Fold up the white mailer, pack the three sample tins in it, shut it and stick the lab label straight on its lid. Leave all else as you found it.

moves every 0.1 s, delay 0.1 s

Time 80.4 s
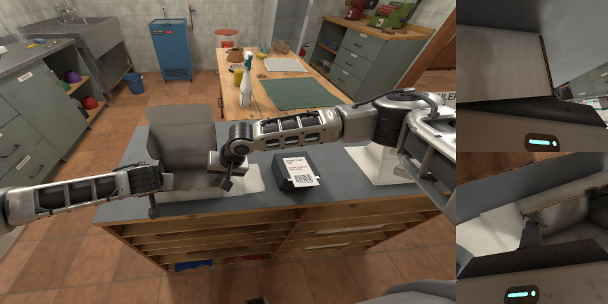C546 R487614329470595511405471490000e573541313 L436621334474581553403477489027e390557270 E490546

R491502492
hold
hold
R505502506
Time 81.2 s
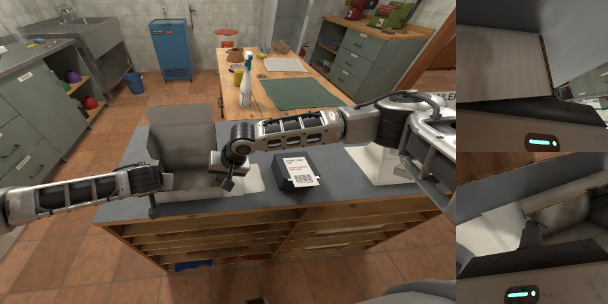C546 R491614330469595511405471490000e574541313 L436621334474581553403476489027e391557270 E490546

R533500507501500495500
R537500513502500493500
R541499520503501491500
R544500521503501489500
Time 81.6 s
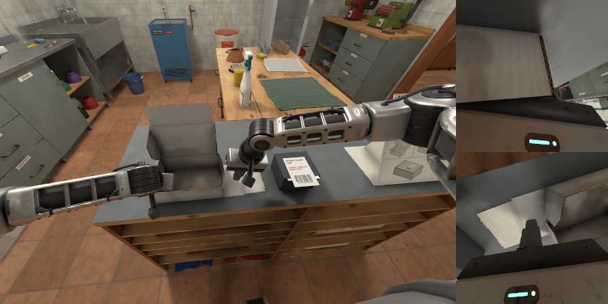C546 R506614334478597514403479489000e583538310 L436621334474581553403476489027e391557270 E490546

R547504515502500487500e515490493
R547508509502500487500e513492493
R543511506502500488500e512496493
R531511504500500491500
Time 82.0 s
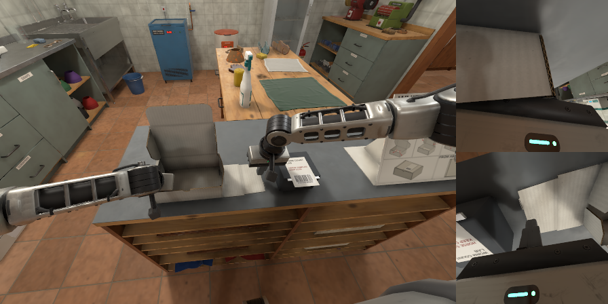C546 R527616340496598518401498489000e590534306 L436621334474581553403476489027e391557270 E490546

R513506503500500495500
hold
hold
hold
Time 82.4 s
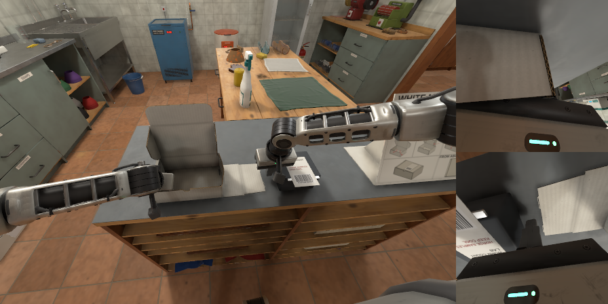C546 R533618340502598518401504489000e592534305 L436620334474581553403476489027e391557270 E490546

hold
hold
R498501501
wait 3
R500511502
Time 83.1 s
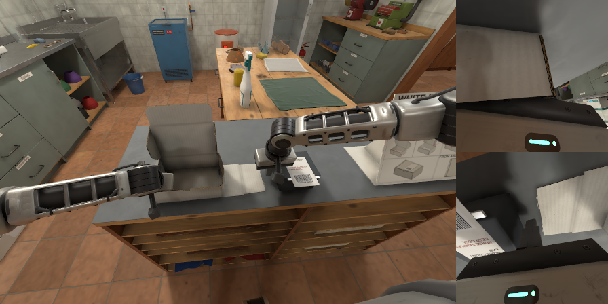C546 R533618340502598518401504489000e592534305 L436620334474581553403476489027e391557270 E490546

R500520503
R499518502
R498511501
R495506500
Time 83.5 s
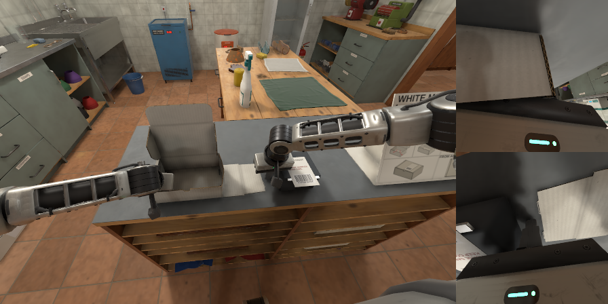C546 R533623341502598518401504489000e591537306 L436620334474581553403476489027e390557270 E490546

R491506500
R487506499
R484505499
R487500499499500503500
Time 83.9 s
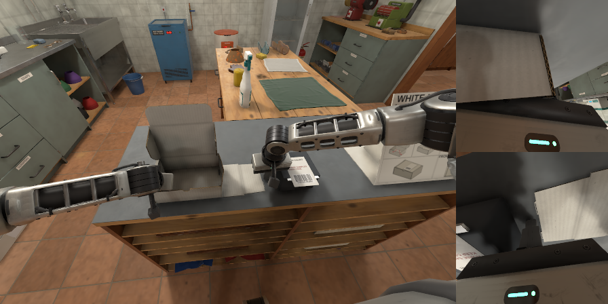C546 R531623341504598519401506490000e589537307 L436620334474581553403476489027e390557270 E490546

R491494500499500505500
R493488501500499509500
R492485500500499513500
R490486499500500518500e522496485
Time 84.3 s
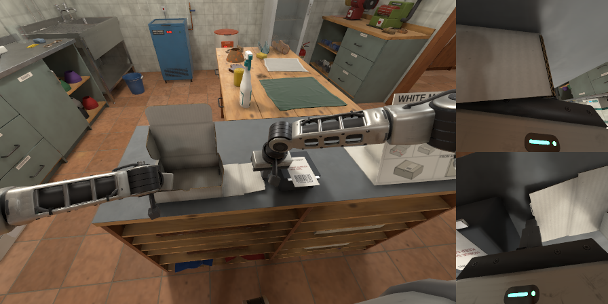C546 R529619340493598518401495490000e593536304 L436620334474581553403476489027e390556270 E490546

R488488499500500521510e524498482
R488491499501500522500e522503481
R486494499501500522533e519506482
R480494497502501522500e515505485 L496513501
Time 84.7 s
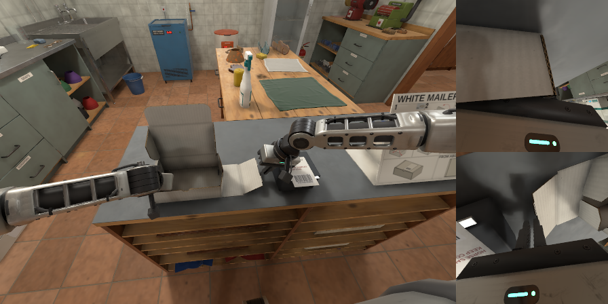C546 R526615340464591520407465490033e603537296 L435620334474580553404476488027e390556270 E490546

R475494497505503520513 L498513501
R474492498505503514500
R473489498504502509500
R472487498502502506500
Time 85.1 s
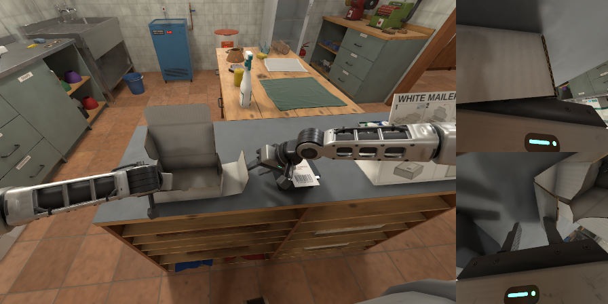C546 R517611339447580527416447491045e605539294 L435620334474580553404476489027e390556270 E490546

R473487498
R474489498500500501500
R473491498
R472496498
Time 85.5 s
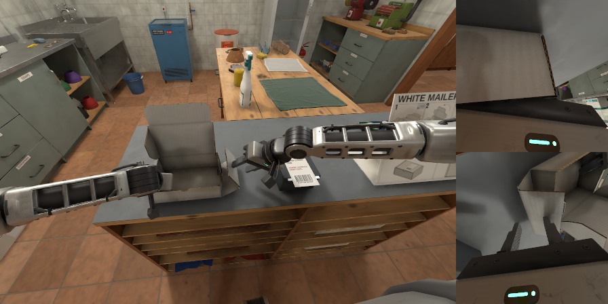C546 R504605337444577529418444491046e600541299 L435620334474580553404476489027e390556269 E490546

R472499498
R473502498e480504514
R472504498
R476507498500499497500
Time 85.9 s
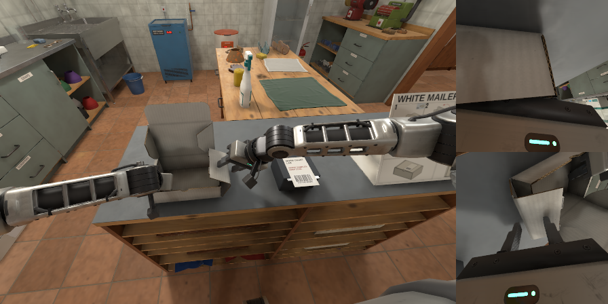C546 R494604336444577529418443491046e593543303 L435621334474580553404476489027e390556270 E490546

R483509499501500492500
R491512501503501483500
R496513504505502474500
R498514506506502471500e451490520
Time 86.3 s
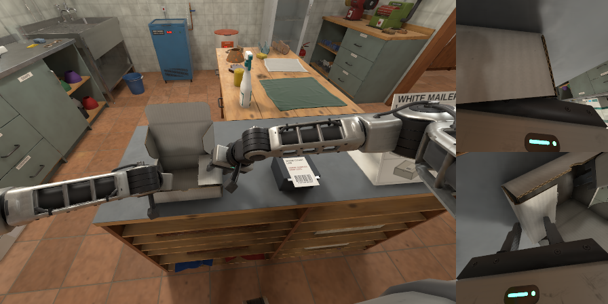C546 R488608336458585532409459490046e582544309 L435621334474580553404476489027e390556270 E490546

R499515506507501473495e450493515
R501520507506501478500e457499509
R502525508504500483489
R503525507501500489500
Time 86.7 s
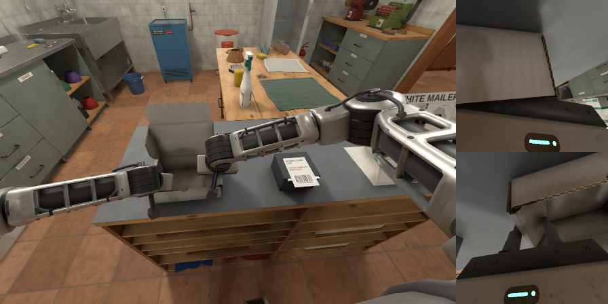C546 R487615338492591541401496489034e562542316 L436621334474580553404476489027e391556270 E490546

R503521504499500495493
R504512502
R507509502499500500490
R510508502
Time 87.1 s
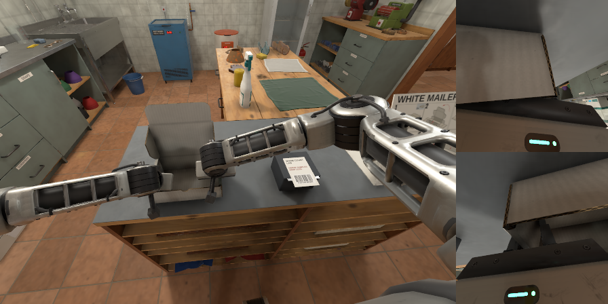C546 R488620339496591542401501489026e557545316 L436621334474580553404476489027e391557270 E490546

R512508502499501498490
R513507503498501498500
R513507503500501496500
R513505504506500490500
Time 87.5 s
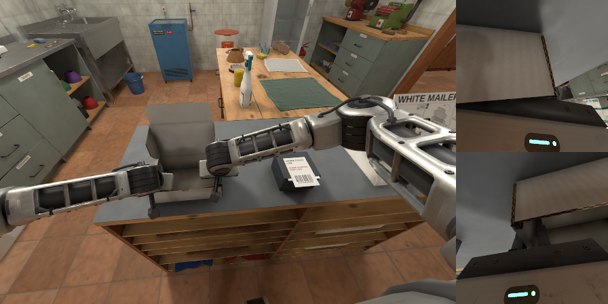C546 R490620339494591541401499488017e560545315 L436620334474580554403476489027e391557270 E490546

R513502505512500484508
R512501505513500483500
R507499504512499486500e478498501
R508500505508500491500e486496501
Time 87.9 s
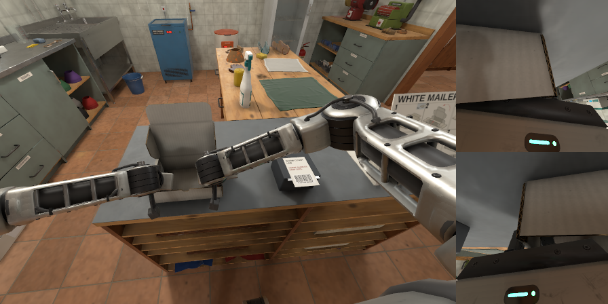C546 R492619340509583556402519488027e554545316 L436621334474580554403476489027e391557270 E490546

R507501505503501495500e496499500
R508504505e500501500
R508507505e501504499
R509511505e501505499
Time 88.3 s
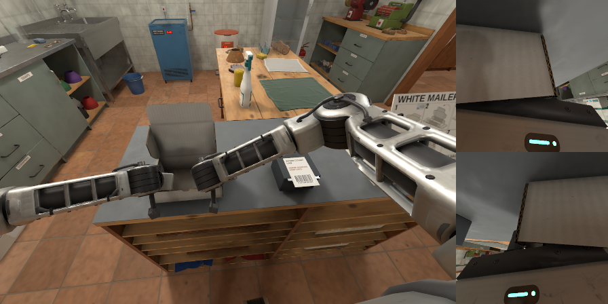C546 R492619340512580559404524488028e550544316 L436620334474580554403476489027e391556270 E490546

R509516505
R510519505
R510521504
R511520504
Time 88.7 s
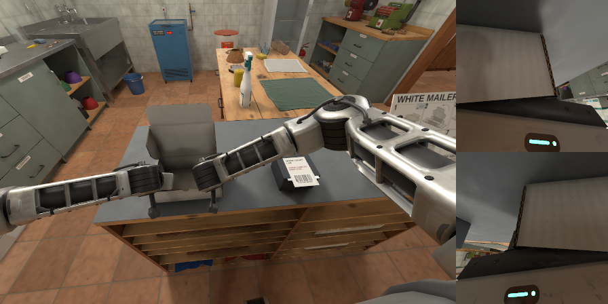C546 R492620340511580558403522489027e550545316 L436621335474580554403476489027e391557270 E490546

hold
hold
R508514504502501497503 L496509501501500500503
R506509504502501498505 L496504501501501498505
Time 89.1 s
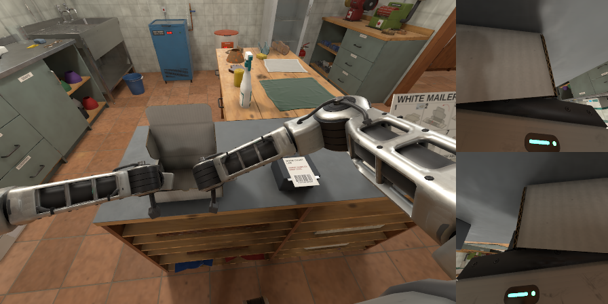C546 R492621340512581558403522489027e551545316 L436621335474580554403477489028e391557270 E490546

R502502504502500501500 L496498502502502496500
R499495503502500505500 L497492501502502494500e488491491
R497488497502499508500 L500485494502501491500e484489486
R496482488501499511500 L505479485503501487500e481488480
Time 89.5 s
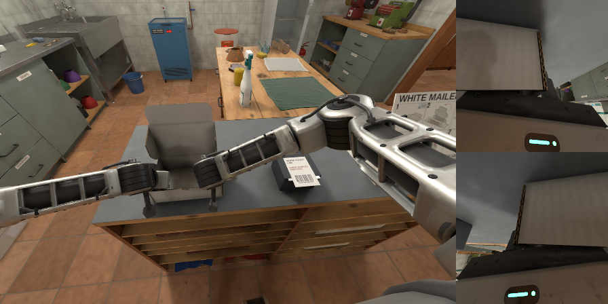C546 R492618339508581558402517491032e554544315 L436616333482582555402486490032e386553265 E490546

R497478480500500513500 L506474476502501486500
R499476476499500512503 L504468472502500488500
R503471473499500510500e519488500 L498460472501500491500
R508465473500500508500e519483500 L490452477500500494500
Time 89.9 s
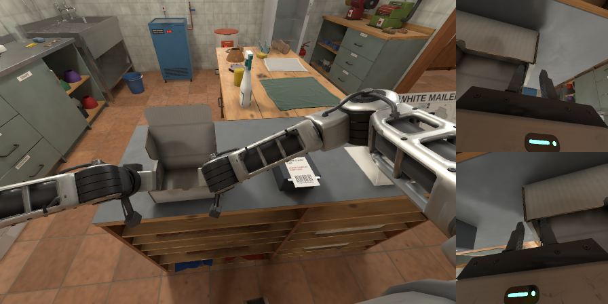C546 R492609330495582557400501490035e560542315 L437605323496582557401503490032e379549257 E490546

R511461483500500505500e519481499 L481450488499501497500
R514460494500500503500e522477498 L474450500497502500500
R517459504500499502500 L468450507495503502500
R520457509501499501495 L464450508495504502500
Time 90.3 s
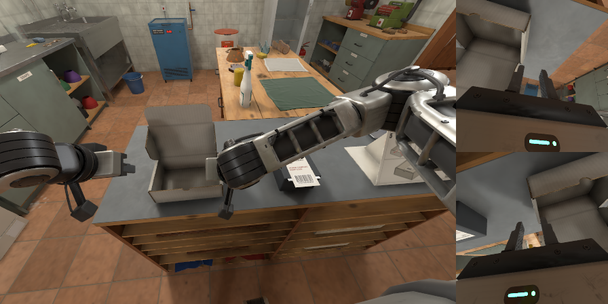C546 R497591324488581557401493490035e569533315 L428582319500584555401506492032e372537245 E490546

R523455512502499501500 L463451507494505501500
R526454514503499501492 L462454503494505502507
R528455517503499501500e537477479 L464456496494504502500
R529456519503498500500e536479476 L466457486493504502519
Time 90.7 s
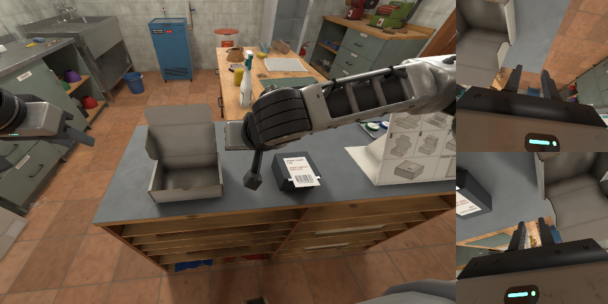C546 R508570330486579560401491488027e585522309 L412561321502588548400503499039e369529238 E490546

R528457519503498500500e534485475 L466458470493505502500
R527460519503499501495e530489475 L468461457493506502515
R525464519503499501500 L473467455493505502500
R524468518503499500500 L479475462494503502500
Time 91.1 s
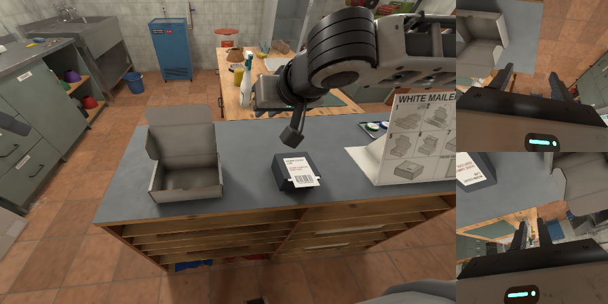C546 R520552338483576563402491485022e600515298 L397543306503592538400501506074e368524229 E490546

R520475517503499500500 L488488478
R516481515503499500500 L497498493499501501500
R509490509 L500501500
hold
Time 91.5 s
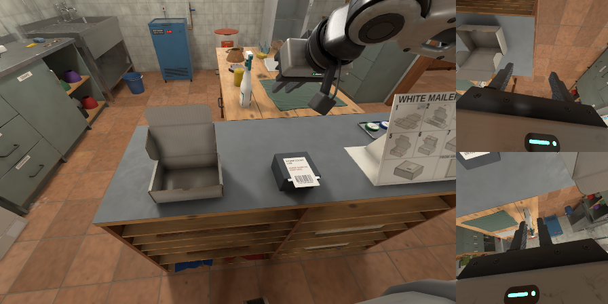C546 R528542345482574565402491483022e607515291 L393538298503594535400500509074e368524222 E490546

R499500500500500500500
hold
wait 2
R501501500 L500500500
R501500499 L501499499
